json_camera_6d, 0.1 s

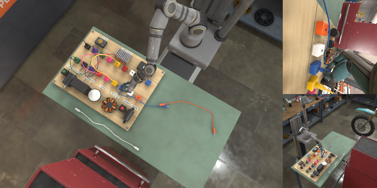R -112 -40 1150, -76 -4 65, -24 95 -21, 3, tips 13 27 104, 13 47 105, 6 38 52. Base. Camera 1159, 0 -24 -97
{"arm": {"position": [-0.112, -0.040, 1.150], "rotation": [0.604, 0.315, 0.732, -0.236, 0.948, -0.213], "gripper": 0.003, "thumb": [0.013, 0.027, 0.104], "index": [0.013, 0.047, 0.105], "middle": [0.006, 0.038, 0.052]}, "base": [0.000, 0.000, 0.000]}

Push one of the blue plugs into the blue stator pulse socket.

{"arm": {"position": [-0.112, -0.042, 1.156], "rotation": [0.624, 0.183, 0.760, -0.020, 0.976, -0.218], "gripper": 0.000, "thumb": [0.015, 0.042, 0.100], "index": [0.015, 0.032, 0.100], "middle": [0.006, 0.038, 0.053]}, "base": [0.000, 0.000, 0.000]}
